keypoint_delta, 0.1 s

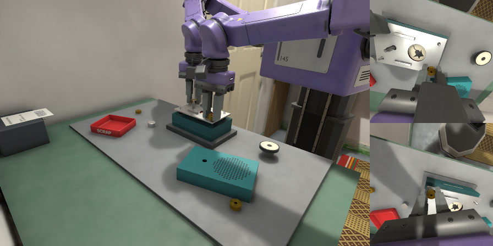R 35 229 687, 0 100 0, 95 0 -31, 22. L 79 228 555, 0 100 0, 78 0 -63, 22. Base. Camera 325, 1 42 91, 100 -2 0

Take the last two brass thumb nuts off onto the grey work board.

R500500500508499496492499503 L500500500494499505506499494 B500500500
